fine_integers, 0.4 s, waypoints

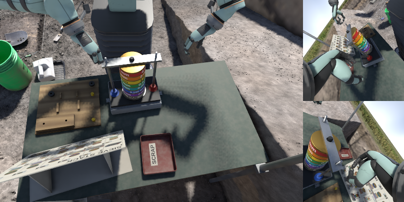R 462 -69 1056, 0 0 -100, 76 65 0, 4, tips 15 26 91, 16 49 92, 5 37 55. L 371 301 1022, 0 0 -100, -48 88 0, 42, tips 13 -12 104, 18 -67 105, 3 -67 105. Base. Camera 900 89 1587, -46 6 -89, 4 100 4
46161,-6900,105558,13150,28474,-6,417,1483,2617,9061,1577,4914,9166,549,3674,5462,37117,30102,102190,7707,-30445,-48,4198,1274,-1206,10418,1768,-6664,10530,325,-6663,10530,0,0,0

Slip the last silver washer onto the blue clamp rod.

44327,-3843,105379,11417,29268,85,0,1527,3008,8912,1626,4554,9001,546,3676,5453,37126,30144,102171,7708,-30447,-48,4216,1255,-1184,10417,1760,-6610,10531,328,-6669,10526,1,7,2
